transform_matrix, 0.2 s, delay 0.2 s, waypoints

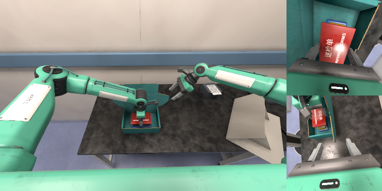R 581 -200 228, -2 58 -82, 100 2 -2, 71. L 491 3 91, -1 0 -100, -100 0 1, 84. Base. Head -1 49. Camera 134 -4 728, 66 -2 -75, -3 -100 0
right matrix: -0.003 1.000 -0.023 0.581 0.817 0.016 0.576 -0.200 0.576 -0.017 -0.817 0.228; gripper: 0.071
left matrix: 0.002 -1.000 -0.006 0.491 -1.000 -0.002 0.000 0.003 0.000 0.006 -1.000 0.091; gripper: 0.084
base: 0.000 0.000 0.000
head: -0.026 0.851

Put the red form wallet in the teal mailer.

right matrix: -0.001 1.000 -0.020 0.582 0.819 0.012 0.574 -0.199 0.574 -0.016 -0.819 0.229
left matrix: 0.003 -1.000 -0.005 0.493 -1.000 -0.003 -0.002 0.003 0.002 0.005 -1.000 0.057; gripper: 0.074
